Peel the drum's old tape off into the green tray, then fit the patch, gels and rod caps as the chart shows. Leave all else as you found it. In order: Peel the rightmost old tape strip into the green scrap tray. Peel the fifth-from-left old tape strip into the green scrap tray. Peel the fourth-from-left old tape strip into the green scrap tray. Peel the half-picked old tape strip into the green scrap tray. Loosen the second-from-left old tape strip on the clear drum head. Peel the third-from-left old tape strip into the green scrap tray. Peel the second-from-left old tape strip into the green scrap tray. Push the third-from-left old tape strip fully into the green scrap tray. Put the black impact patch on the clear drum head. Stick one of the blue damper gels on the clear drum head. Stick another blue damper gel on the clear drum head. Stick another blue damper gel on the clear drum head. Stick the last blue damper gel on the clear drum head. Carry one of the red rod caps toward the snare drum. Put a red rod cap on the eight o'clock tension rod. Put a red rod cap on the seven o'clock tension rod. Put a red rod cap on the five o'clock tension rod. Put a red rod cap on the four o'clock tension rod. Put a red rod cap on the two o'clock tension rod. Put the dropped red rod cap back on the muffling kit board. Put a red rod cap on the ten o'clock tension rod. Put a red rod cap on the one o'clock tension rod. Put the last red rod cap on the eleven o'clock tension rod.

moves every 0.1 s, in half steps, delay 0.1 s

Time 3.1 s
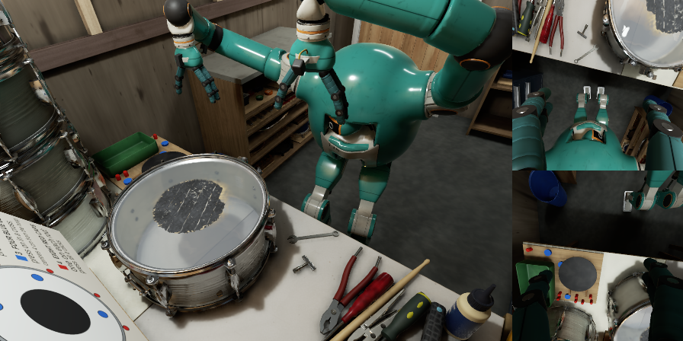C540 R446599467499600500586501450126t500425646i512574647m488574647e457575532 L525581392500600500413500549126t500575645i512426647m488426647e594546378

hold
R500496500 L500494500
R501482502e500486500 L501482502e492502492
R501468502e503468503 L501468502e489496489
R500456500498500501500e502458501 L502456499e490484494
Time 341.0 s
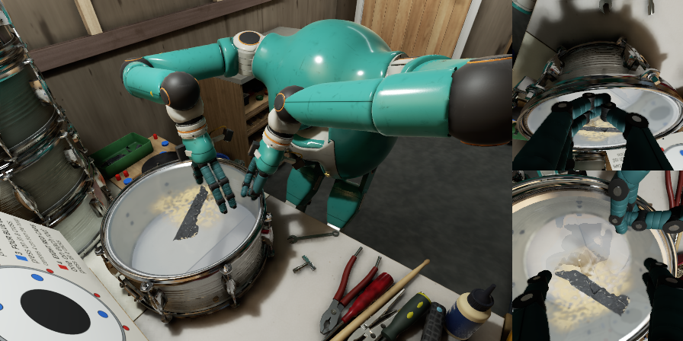C540 R469617371510598485558482421126t500424645i512574647m488574647e417572439 L491622372458590495501495400000t500496639i512509637m488500645e561544322

Rt500504502
R496528499
R498530494
R503530489
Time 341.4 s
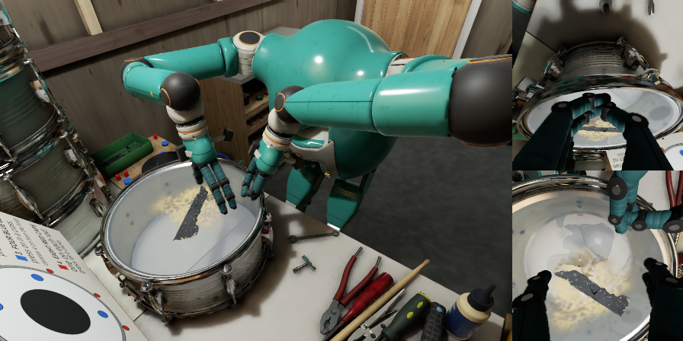C540 R469617371510598485558482421126t500423645i512574647m488574647e418572438 L491622372458590495501495400000t500496639i512509637m488500645e561544322

R506528486t500506503
R508528483t500509504
R509526481t500513505
R511526480t500517507
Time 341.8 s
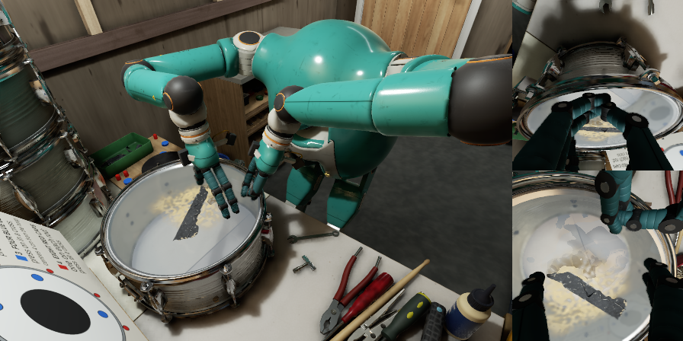C540 R471619368509599486558483420126t500415641i512574647m488574647e419573436 L491622372458591494501495400000t500496639i512509637m488500645e561544322

R513524478t500521509
R515524477t500526511
R516524475t500530513
R517524472t500536515
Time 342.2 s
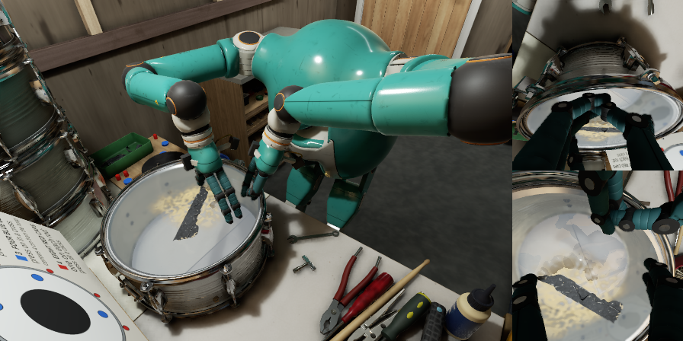C540 R472620366509599487558484420126t500408636i512574647m488574647e421573433 L491622372458591494502494400000t500496639i512509637m488500645e561544322

R519524470t500541516 Lt500505504m500501500
R519524470t500545517
R522524467t500550517 Lt500504504i500491507
R523524465t500554517 Lt500502503i500492507m500502499
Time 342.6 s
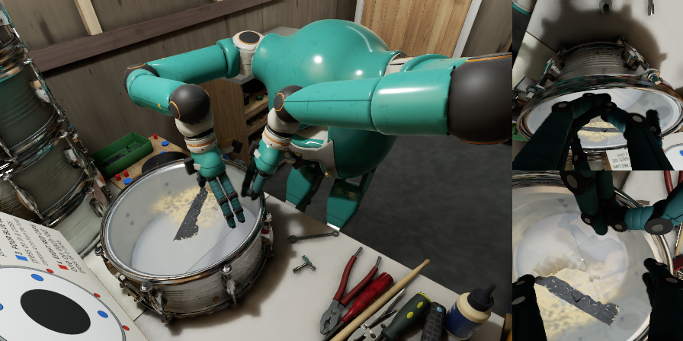C540 R473620364508599488558486420126t500406634i512574647m488574647e422573429 L491622372458591494502494400000t500496639i512509637m488500645e561544322

R521526469t500556517 Lt500500503i500493507m500503499
hold
Lt500503503i500491507m500501499
Rt500554516 Lt500509506i500487509m500495502
Rt500553516
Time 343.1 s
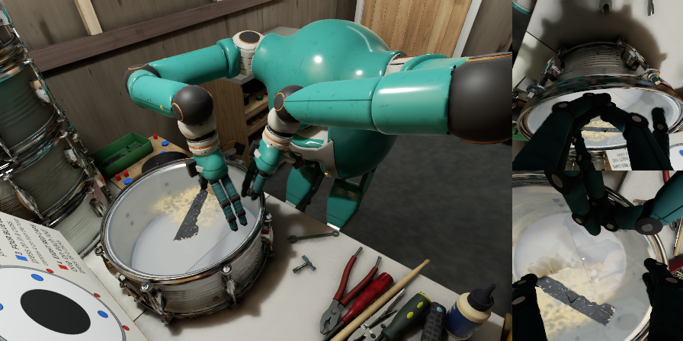C540 R475620362507599489558487420126t500409636i512574647m488574647e424573427 L491622372458591494502494400000t500496639i512509638m488501645e561544322

Lt500506505i500489508m500498501
R515526477
R516526475 Lt500507506i500488509m500497501
R519526472 Lt500506505i500489508m500498500
